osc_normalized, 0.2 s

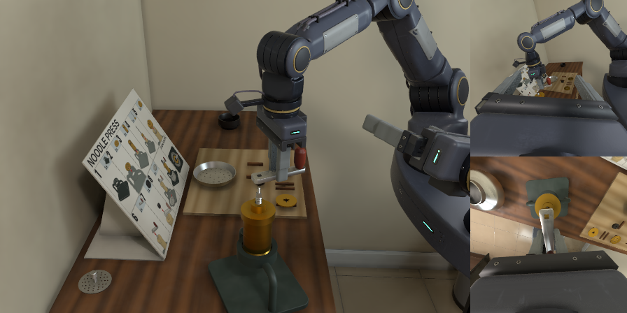R 522 70 289, 0 0 -100, 24 -97 0, 21. L 391 257 458, 27 -96 -7, -92 -24 -31, 110. Base. Camera 689 776 731, -11 -86 -50, -99 12 0

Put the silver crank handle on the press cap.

[-0.004, -0.002, -0.042, 0.000, 0.000, 0.000, 0.82, 0.000, 0.000, 0.000, 0.000, 0.000, 0.000, -1.00, 0.000, 0.000, 0.000]
